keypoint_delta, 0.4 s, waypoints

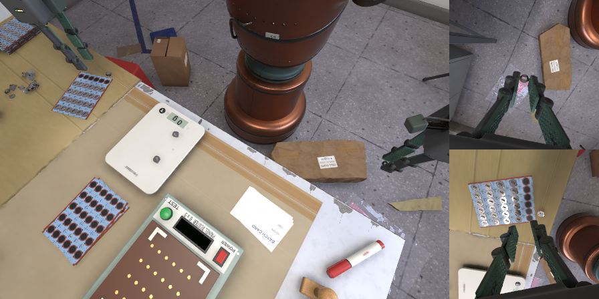R -385 397 451, 0 100 0, 14 0 99, 28. L 410 499 191, -3 100 3, 41 -1 91, 19. Camera 1247, -2 91 42, 100 2 0

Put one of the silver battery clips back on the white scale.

R500500500 L386382515495499500505500506
